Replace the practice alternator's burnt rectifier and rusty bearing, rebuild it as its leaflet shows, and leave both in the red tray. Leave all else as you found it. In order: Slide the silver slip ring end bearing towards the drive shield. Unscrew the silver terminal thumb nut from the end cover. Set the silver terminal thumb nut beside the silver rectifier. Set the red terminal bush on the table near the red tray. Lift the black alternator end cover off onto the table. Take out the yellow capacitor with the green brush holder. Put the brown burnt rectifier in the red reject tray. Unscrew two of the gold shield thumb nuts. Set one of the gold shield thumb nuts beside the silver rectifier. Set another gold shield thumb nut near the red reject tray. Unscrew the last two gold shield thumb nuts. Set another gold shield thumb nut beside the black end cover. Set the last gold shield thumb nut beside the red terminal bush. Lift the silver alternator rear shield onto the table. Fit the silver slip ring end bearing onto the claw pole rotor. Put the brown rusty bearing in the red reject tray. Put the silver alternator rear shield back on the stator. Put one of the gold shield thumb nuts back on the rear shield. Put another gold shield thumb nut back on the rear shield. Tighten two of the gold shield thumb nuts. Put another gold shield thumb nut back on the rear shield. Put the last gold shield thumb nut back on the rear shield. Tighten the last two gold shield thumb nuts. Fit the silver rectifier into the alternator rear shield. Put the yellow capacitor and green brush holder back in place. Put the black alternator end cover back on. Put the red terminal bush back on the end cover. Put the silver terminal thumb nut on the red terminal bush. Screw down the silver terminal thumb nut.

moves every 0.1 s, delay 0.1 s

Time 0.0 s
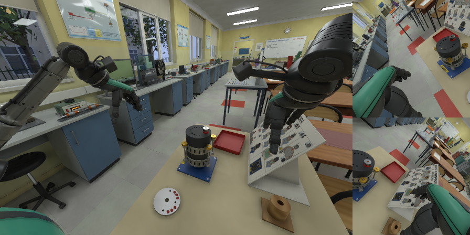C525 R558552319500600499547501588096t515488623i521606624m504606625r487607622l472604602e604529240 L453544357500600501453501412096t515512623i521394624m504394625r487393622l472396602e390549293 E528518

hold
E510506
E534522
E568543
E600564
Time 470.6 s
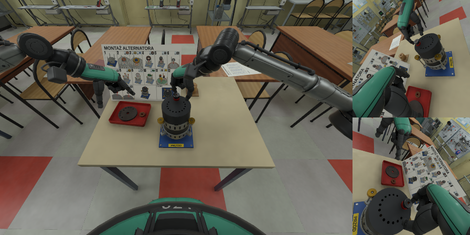C551 R505582339500600500424500565023t515522624i514576626m506543574r490541566l479540559e598550287 L446579334500600499417500444072t515512623i515395624m506457574r490460566l478461559e376540255 E500548

R507500493i502488498
R505500504
R502500515
R485499510i500503501
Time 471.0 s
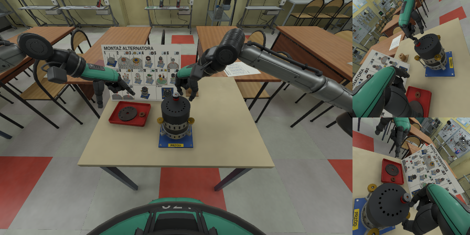C551 R508582341500600500424500565017t515522624i516564624m506543574r490541566l479540559e600550285 L446579334500600500417500444072t515512623i515395624m506457574r490460566l478461559e376540256 E500548

R469499497i500506502
R475500494i499507501
hold
hold
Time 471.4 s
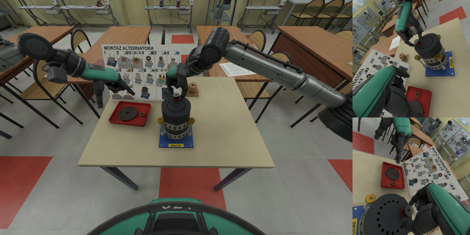C551 R499582340500600500424500565020t515522624i515570625m506543574r490541566l479540559e594550289 L446579334500600499417500444072t515512623i515395624m506457574r490460566l478461559e376540255 E500548

R501499499i500501500
hold
hold
R497500493
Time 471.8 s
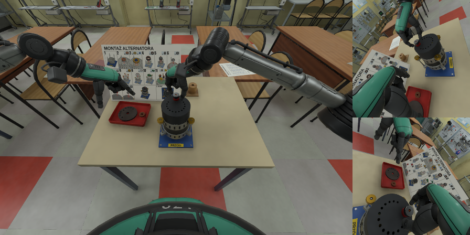C551 R499582340500600500424500565021t515522624i515572625m506543574r490541566l479540559e593550290 L446579334500600500417500444072t515512623i515395624m506457574r490460566l478461559e376540255 E500548

R496500486
R503500486
R510500491
R509499499
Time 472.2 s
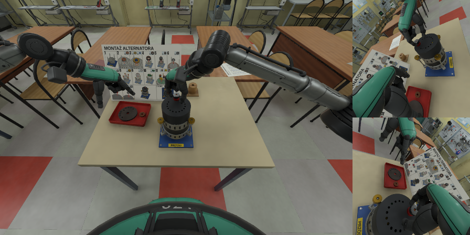C551 R500582336500600500424500565021t515522624i515572625m506543574r490541566l479540559e595551289 L446579334500600500417500444072t515512623i515395624m506457574r490460566l478461559e376540255 E500548

R505500506i500497500
R505500509
R507500508i499494500
R509500507i499493499
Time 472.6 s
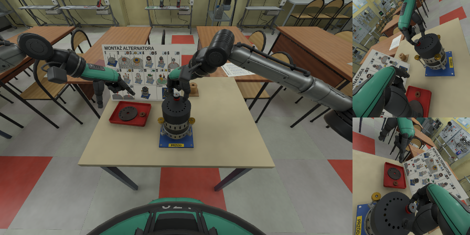C551 R501582337500600500423500564023t515522624i516576626m506543574r490541566l479540559e596551288 L446579334500600500417500444072t515512623i515395624m506457574r490460566l478461559e376540255 E500548

R510501506i499491499
R511501503i500489499
R512500499i501488499
R510500494i501488498
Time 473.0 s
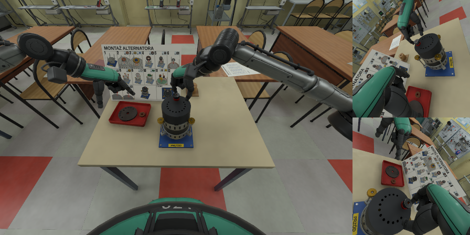C551 R505582340500600500424500565023t515522624i514576626m506543574r490541566l479540559e597550287 L446579334500600499417500444072t515512623i515395624m506457574r490460566l478461559e376540255 E500548

R507500493i502489498e508496495
R505500504i502491498
R501499515
R481499509i500502501
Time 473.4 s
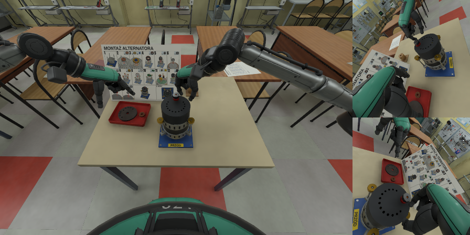C551 R508582341500600500424500565017t515522624i516565624m506543574r490541566l479540559e600549285 L446579334500600500417500444072t515512623i515395624m506457574r490460566l478461559e376540256 E500548

R463500495i499506501
R477500483i499506501
R501500478i500504500
R511499488i500502500
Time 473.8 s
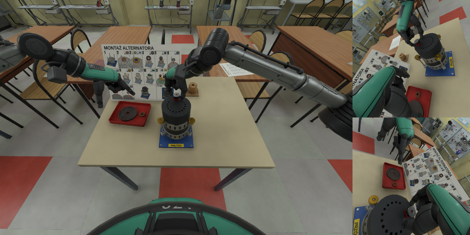C551 R499582337500600500424500565020t515522624i515570625m506543574r490541566l479540559e594550289 L446579334500600499417500444072t515512623i515395624m506457574r490460566l478461559e376540255 E500548

R507499501
R505500508i500495500
R506500509i499494500
R508500508i499493499
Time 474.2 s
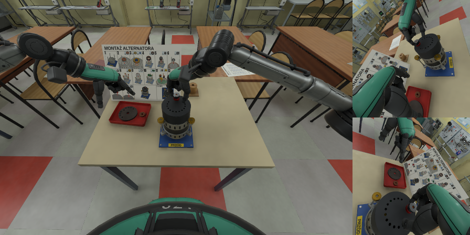C551 R501582337500600500423500564023t515522624i516577626m506543574r490541566l479540559e596550288 L446579334500600500417500444072t515512623i515395624m506457574r490460566l478461559e376540255 E500548

R510500506i499491499
R512500503i500490499
R512500499i501489499
R510500494i501488498
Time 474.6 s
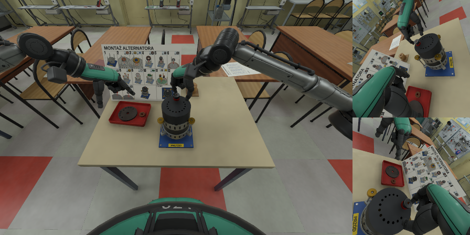C551 R505582339500600500424500565023t515522624i514576626m506543574r490541566l479540559e598550287 L446579334500600499417500444072t515512623i515395624m506457574r490460566l478461559e376540255 E500548

R507500493i502488498 L500499499
R506500504i502489498
R501500515
R481500510i500501500e484498513
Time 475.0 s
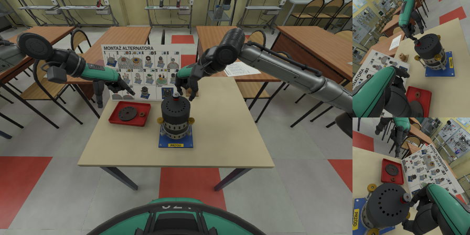C551 R508582341500600500424500565017t515522624i516565624m506543574r490541566l479540559e600550285 L446579334500600500417500444072t515512623i515395624m506457574r490460566l478461559e376540255 E500548

R463500495i500506501e477498517
R477500483i499507501
R501499478500500500500i500505501
R511499488i500502501
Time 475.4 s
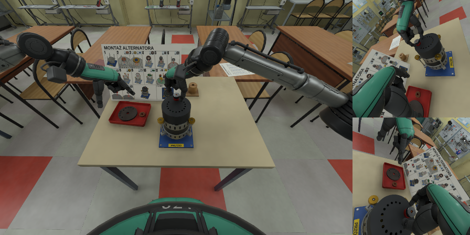C551 R499582337500600500424500565020t515522624i515570625m506543574r490541566l479540559e594550289 L446579334500600499417500444072t515512623i515395624m506457574r490460566l478461559e376540255 E500548

R507500501
R505500507
R506500509i499494499
R509501509i499493499
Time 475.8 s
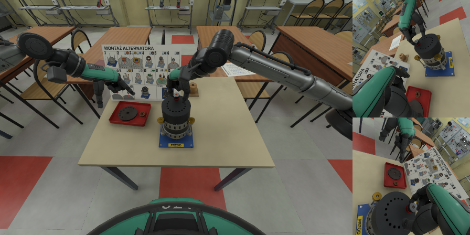C551 R501582337500600500423500564023t515522624i516576626m506543574r490541566l479540559e596550288 L446579334500600500417500444072t515512623i515395624m506457574r490460566l478461559e376540255 E500548

R511501507i498492498
R513500504i499490498
R514500501i499488498
R510500495i501488498
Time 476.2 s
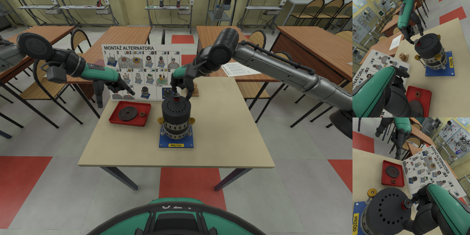C551 R505582339500600500424500565023t515522624i513577625m506543574r490541566l479540559e598550287 L446579334500600500417500444072t515512623i515395624m506457574r490460566l478461559e376540255 E500548

R507500492i502488498
R505499503i501492499
R501499515
R481499510i500503501
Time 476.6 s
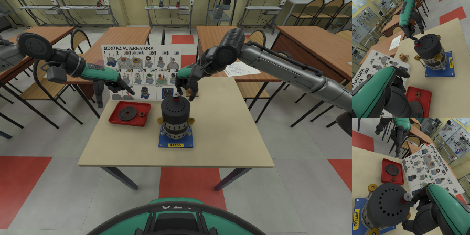C551 R508582341500600500424500565017t515522624i515565624m506543574r490541566l479540559e600550285 L446579334500600500417500444072t515512623i515395624m506457574r490460566l478461559e376540256 E500548

R463500496i500506501
R477500484i500506501
R501500478i500504501
R511499488i500502501
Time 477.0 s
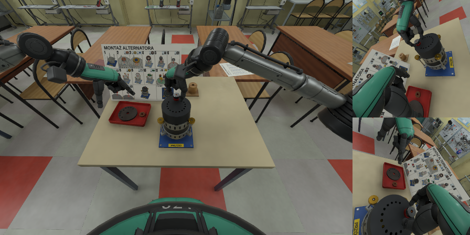C551 R499582337500600500424500565020t515522624i515570625m506543574r490541566l479540559e594550289 L446579334500600499417500444072t515512623i515395624m506457574r490460566l478461559e376540255 E500548

R507499501
R505500508i500496499
R506500509i499494499e503496499
R509500509i498494499
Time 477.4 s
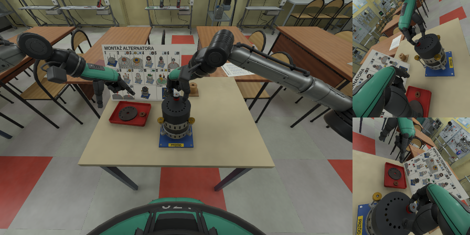C551 R501582337499600500423500564022t515522624i517575626m506543574r490541566l479540559e596551288 L446579334500600500417500444072t515512623i515395624m506457574r490460566l478461559e376540256 E500548

R512500509i498494499
R515500507i498492498
R516501503i498489498
R512501496i500487498
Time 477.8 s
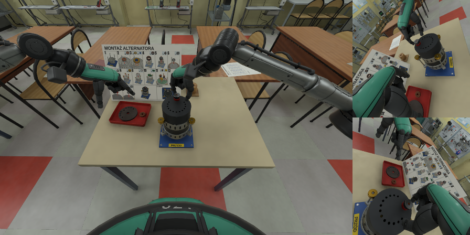C551 R505582339500600500424500565024t515522624i514578626m506543574r490541566l479540559e598550287 L446579334500600500417500444072t515512623i515395624m506457574r490460566l478461559e376540255 E500548

R507500493i501489499
R505499503i501490499
R502499516i500497500
R485500511i500502500
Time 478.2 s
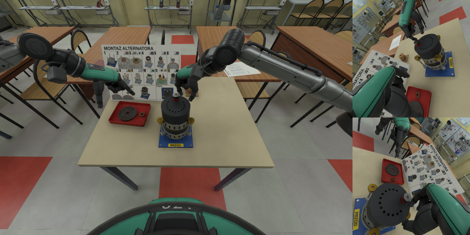C551 R508582341500600500424500565018t515522624i515565624m506543574r490541566l479540559e600550285 L446579334500600500417500444072t515512623i515395624m506457574r490460566l478461559e376540256 E500548

R469500498i500506501
R476499494
R491499496i500504501
R499499498i500502500
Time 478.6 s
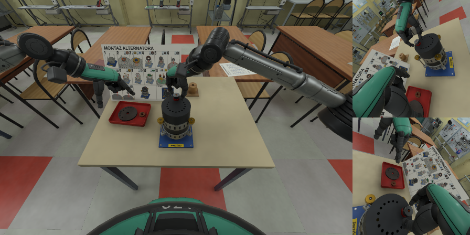C551 R499582341500600500424500565020t515522624i515570625m506543574r490541566l479540559e594550289 L446579334500600499417500444072t515512623i515395624m506457574r490460566l478461559e376540255 E500548

hold
R501498500t500498500i500502500
R501489500t500492500i500508500
R504480499t500487500i500513500
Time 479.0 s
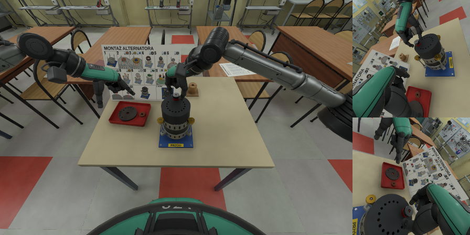C551 R499582340500600500424500565022t515521624i515573625m506543574r490541566l479540559e593550290 L446579334500600500417500444072t515512623i515395624m506457574r490460566l478461559e376540255 E500548

R518484496500499500500t500483500i500516500
R535493494t500482500i500517500e527493482
R547498492500498500500t500482500i500517500
R553499490500497500500t500484498i500516498
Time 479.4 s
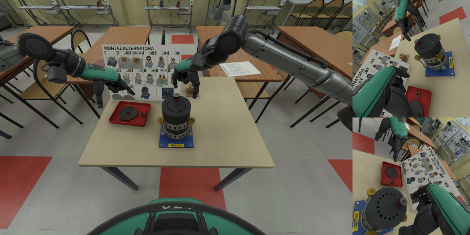C551 R510576339500600500423500564052t515501625i515593626m506543574r490541566l479540559e599547286 L446579334500600500417500444072t515512623i515395624m506457574r490460566l478461559e376540255 E500548

R555500490500497500500t500490498
R555500490499497500500
R554500490499497500500
R553500491500497500500
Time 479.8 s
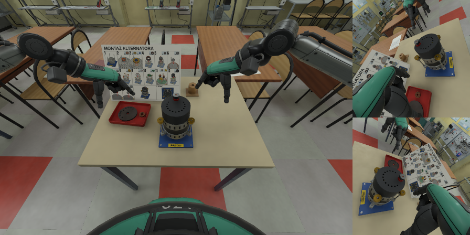C551 R533576335499600500420499561071t515488623i515606624m506543574r490541566l479540559e615545270 L446579334500600500417500444072t515512623i515395624m506457574r490460566l478461559e376540255 E500548

R547500492
R537500493499498499500
R521500496
hold
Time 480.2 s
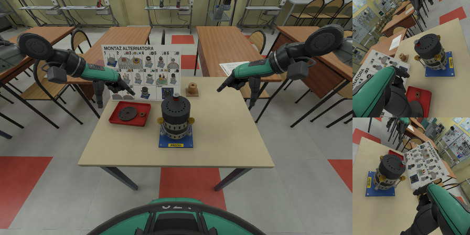C551 R551576331500600500419500558071t515488623i515606624m506543574r490541566l479540559e623541255 L446579334500600500417500444072t515512623i515395624m506457574r490460566l478461559e375540255 E500548

hold
R499500501500500500500
hold
hold
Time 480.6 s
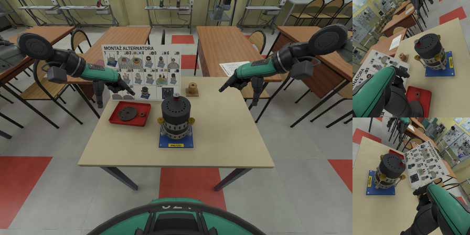C551 R552576331500600500418500558071t515488623i515606624m506543574r490541566l479540559e624541254 L446579334500600500417500444072t515512623i515395624m506457574r490460566l478461559e376540255 E500548

hold
hold
R500500500
hold
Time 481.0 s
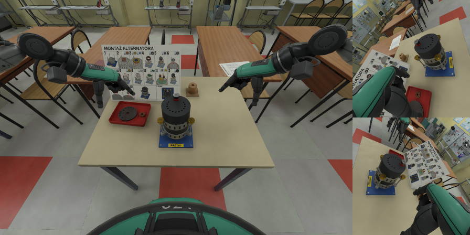C551 R552576331500600500418500558071t515488623i515606624m506543574r490541566l479540559e623541254 L446579334500600500417500444072t515512623i515395624m506457574r490460566l478461559e376540255 E500548

hold
hold
hold
hold
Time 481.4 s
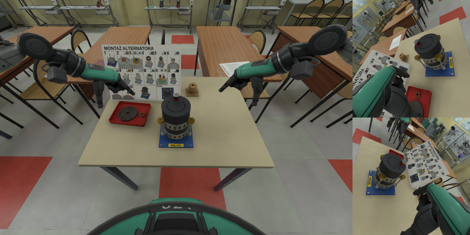C551 R552576331500600500418500558071t515488623i515606624m506543574r490541566l479540559e624541254 L446579334500600500417500444072t515512623i515395624m506457574r490460566l478461559e376540255 E500548

done
